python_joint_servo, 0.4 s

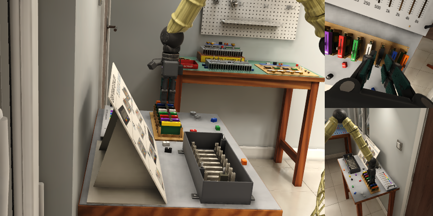R joints 143 26 -61 115 42 -32 -46, 330 -758 90, 0 0 -100, -81 -59 0, 25. Torso joints 603. Camera 1751 53 517, -83 -48 -28, -52 85 7
arm.servo_j([2.498, 0.462, -1.068, 2.013, 0.738, -0.552, -0.808])
arm.gripper.move(0.025)
torso.move(0.603)

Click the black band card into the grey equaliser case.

arm.servo_j([2.482, 0.517, -1.031, 2.002, 0.747, -0.497, -0.818])
